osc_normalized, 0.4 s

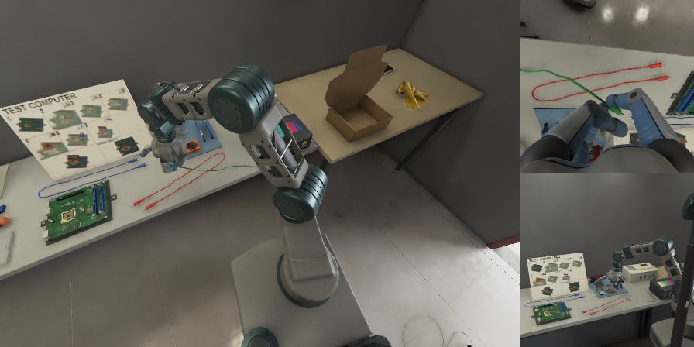R 530 317 126, 9 15 -99, 48 86 17, 72, tips 0 28 121, 10 0 155, 0 119 141, -11 0 155. Base. Camera 9 143 731, 54 -16 -82, -28 -96 0

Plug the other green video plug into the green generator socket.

[-0.090, -0.566, 0.026, 0.068, -0.041, -0.283, 0.10, 0.000, 0.000, 0.000, 0.000, 0.000, 0.000, 0.000, 0.000, 0.000, 0.000, 0.000, 0.000, 0.000, 0.000, 0.000]
